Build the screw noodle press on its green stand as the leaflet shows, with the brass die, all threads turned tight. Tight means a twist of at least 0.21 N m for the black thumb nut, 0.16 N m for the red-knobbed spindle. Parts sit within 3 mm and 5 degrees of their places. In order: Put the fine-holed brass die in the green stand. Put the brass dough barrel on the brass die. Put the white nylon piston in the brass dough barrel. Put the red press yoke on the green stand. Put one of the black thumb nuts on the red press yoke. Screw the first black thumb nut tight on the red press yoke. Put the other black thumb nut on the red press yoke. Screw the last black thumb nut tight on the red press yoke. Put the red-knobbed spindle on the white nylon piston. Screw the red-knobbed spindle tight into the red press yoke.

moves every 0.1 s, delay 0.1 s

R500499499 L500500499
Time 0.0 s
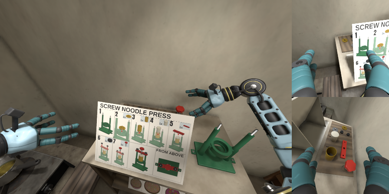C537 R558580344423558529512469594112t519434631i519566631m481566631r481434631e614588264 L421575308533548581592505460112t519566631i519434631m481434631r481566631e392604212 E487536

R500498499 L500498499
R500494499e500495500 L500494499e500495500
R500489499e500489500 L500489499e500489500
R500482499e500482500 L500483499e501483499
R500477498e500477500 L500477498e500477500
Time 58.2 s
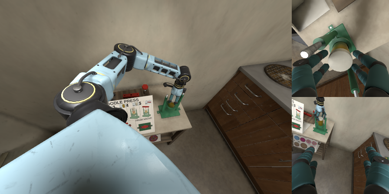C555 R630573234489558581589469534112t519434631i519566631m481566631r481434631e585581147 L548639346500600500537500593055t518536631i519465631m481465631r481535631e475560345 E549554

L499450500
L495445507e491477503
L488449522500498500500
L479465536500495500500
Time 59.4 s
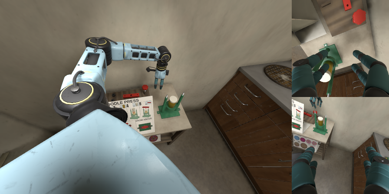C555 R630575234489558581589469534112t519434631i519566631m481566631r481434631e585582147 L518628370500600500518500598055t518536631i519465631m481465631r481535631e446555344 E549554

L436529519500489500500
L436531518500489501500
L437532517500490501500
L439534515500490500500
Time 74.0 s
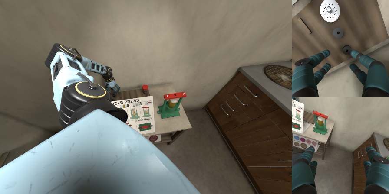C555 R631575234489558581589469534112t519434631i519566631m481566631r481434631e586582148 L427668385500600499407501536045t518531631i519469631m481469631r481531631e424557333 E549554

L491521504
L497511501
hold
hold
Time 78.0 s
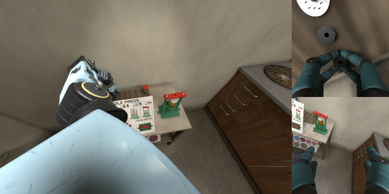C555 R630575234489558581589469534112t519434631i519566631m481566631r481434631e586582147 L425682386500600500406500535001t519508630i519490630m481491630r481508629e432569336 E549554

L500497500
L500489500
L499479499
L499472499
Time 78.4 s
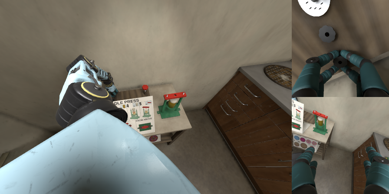C555 R630575234489558581589469534112t519434631i519566631m481566631r481434631e586582147 L425679386500600500406500535001t519508630i519490630m481491630r481508630e430566336 E549554

L499472498
L500479499
hold
hold
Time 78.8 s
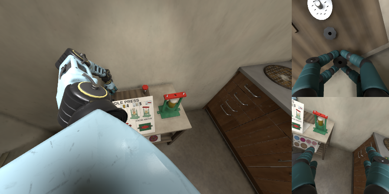C555 R630575234489558581589469534112t519434631i519566631m481566631r481434631e586582148 L425672386500600500406500535001t519508630i519490630m481491630r481508630e426560335 E549554

hold
hold
hold
L510494497
L522488497
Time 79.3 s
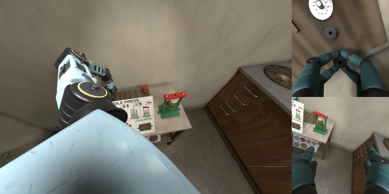C555 R630575234489558581589469534112t519434631i519566631m481566631r481434631e586582147 L425672386500600500406500535001t519508630i519490630m481491630r481508630e426560334 E549554

L538480496500501500500
L549474495500502500500
L557469494
L561467493500502499500
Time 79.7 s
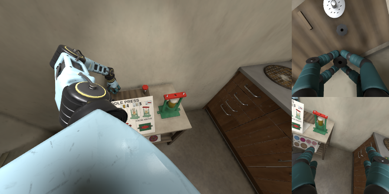C555 R630575234489558581589469534112t519434631i519566631m481566631r481434631e586582147 L437665385500600500407500536001t519507630i519490630m481491630r481508630e423555333 E549554

L562466493500502499500
L563467494500502499500
L563467494500502500500
L563467493500502500500
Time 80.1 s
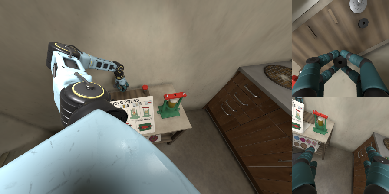C555 R630575234489558581589469534112t519434631i519566631m481566631r481434631e586582148 L457655383500600500407500538001t519507630i519490630m481491630r481508630e423553333 E549554

L563467493500502500500
L564468492500503499500
L564469491
L564469490500502499500
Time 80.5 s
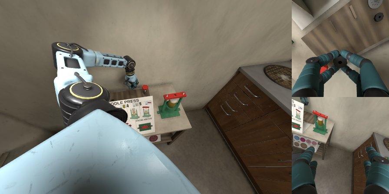C555 R630575234489558581589469534112t519434631i519566631m481566631r481434631e585582147 L478644381500600501408500540001t519507630i519490630m481491630r481508630e427555336 E549554

L564470489500502500500
L564471488500502500500e534505517
L564473486500502500500e538503517
L564473485500502500500
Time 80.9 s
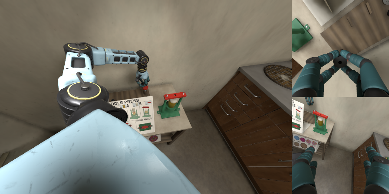C555 R630575234489558581589469534112t519434631i519566631m481566631r481434631e585582147 L499635377500600500409500542001t519507630i519490630m481491630r481508630e437557341 E549554

L564474484500502500500
L564474483
L564475483500502499500
L564476482
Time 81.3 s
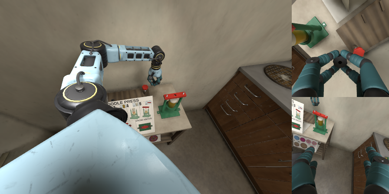C555 R630575234489558581589469534112t519434631i519566631m481566631r481434631e585582147 L520626372500600500410499544001t519507630i519490630m481491630r481508630e452557346 E549554

L564477481500502499500
L563478478
L561481472500502500500
L558486465
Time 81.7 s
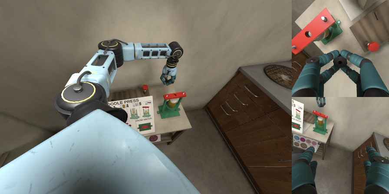C555 R630575234489558581589469534112t519434631i519566631m481566631r481434631e585582147 L541619366500600500411500545001t519507630i519490630m481491630r481508630e470557346 E549554

L553491458
L547498456
L534507464
L521514476
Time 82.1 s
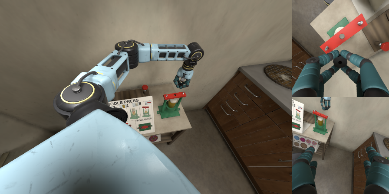C555 R630575234489558581589469534112t519434631i519566631m481566631r481434631e585582147 L559616353499600500411499547001t519507630i519490630m481491630r481508630e484558343 E549554

L509513487500500499500
hold
hold
hold
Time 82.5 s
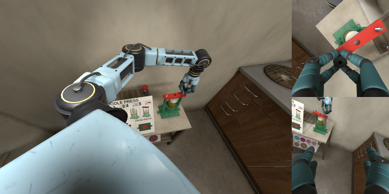C555 R630575234489558581589469534112t519434631i519566631m481566631r481434631e585582147 L563620348500600500411500546001t519507630i519490630m481491630r481508630e486559342 E549554

hold
hold
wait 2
L497500501
hold
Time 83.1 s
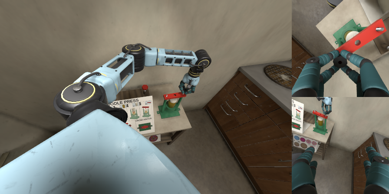C555 R630575234489558581589469534112t519434631i519566631m481566631r481434631e585582147 L563620348500600500411500546001t519507630i519490630m481491630r481508630e486559342 E549554

hold
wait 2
L498502500
L498505500
L498507500
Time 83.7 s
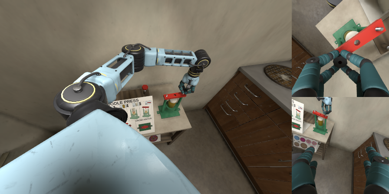C555 R630575234489558581589469534112t519434631i519566631m481566631r481434631e585582147 L563621349500600500411500546001t519507630i519490630m481491630r481508630e486560343 E549554

L498509499
L498510499
L498511499
L498509500
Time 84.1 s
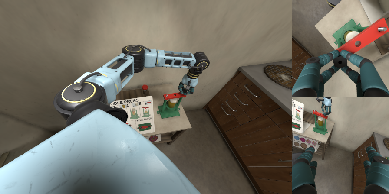C555 R630575234489558581589469534112t519434631i519566631m481566631r481434631e585582147 L563623349500600500411500546001t519507630i519490630m481491630r481508630e486561342 E549554

hold
hold
hold
L498500499500522500500
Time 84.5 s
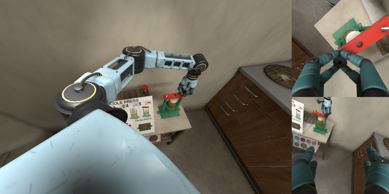C555 R630575234489558581589469534112t519434631i519566631m481566631r481434631e585582147 L562625349500600500411500546000t519507629i519490630m481491630r481508630e486561342 E549554

L498500499500544500500
L498500499500562500500
L498500499500568500500
L498500499500570500500e502495500
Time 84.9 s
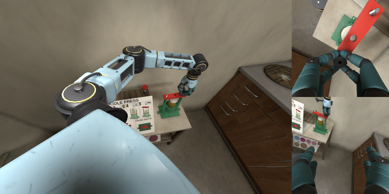C555 R630575234489558581589470534112t519434631i519566631m481566631r481434631e585582147 L563625349500600500450500586000t519507629i519490630m481492630r481508630e486561342 E549554

L497500499500571500500
L497500499500571500500
L497500499500571500500
L497500499500571500500
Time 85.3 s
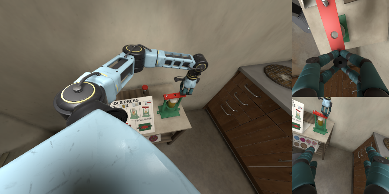C555 R630575234489558581589470534112t519434631i519566631m481566631r481434631e584582147 L562625349500600500526500596000t519507629i519491630m481492630r481509630e486560342 E549554

L497500499500571500500
L497500500500571500500
L497500500500570500500
L497500500500571500500
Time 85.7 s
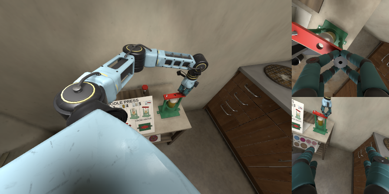C555 R630575234489558581589470534112t519434631i519566631m481566631r481434631e584582147 L562625349500600499587500549000t519507629i519491629m481492630r481509630e486559342 E549554

L497500500500571500500
L497500500500571500500
L497500500500571500500
L498500500500571500500
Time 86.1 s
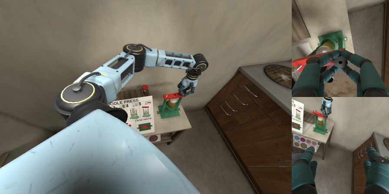C555 R630575234489558581589470534112t519434631i519566631m481566631r481434631e584582147 L562625349499600500596500472000t520507629i519491629m481493630r481509630e486559342 E549554

L498500499500571500500
L498500499500571500500
L497500499500571500500
L497500500500571500500
